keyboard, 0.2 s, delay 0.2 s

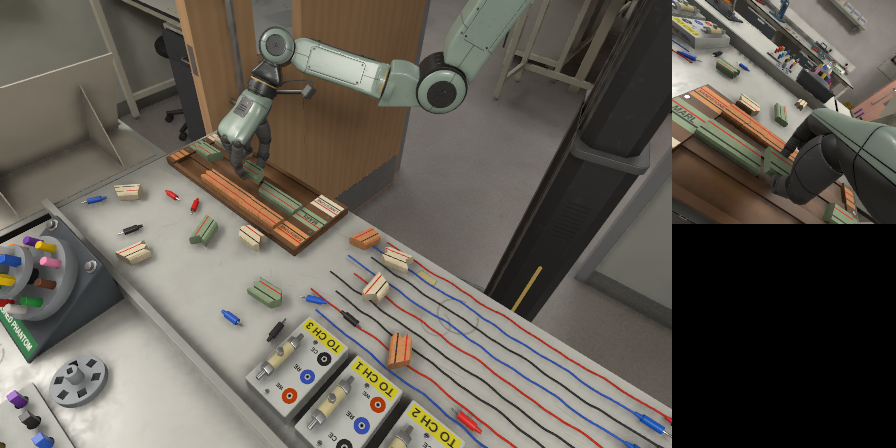R -173 574 727, 0 100 0, -65 0 -76, 17, tips 19 31 148, 20 80 150, 8 54 76, -13 52 68. Base. Camera 637, 2 72 70, 100 -3 0

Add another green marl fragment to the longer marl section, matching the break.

> a1 f11 x15
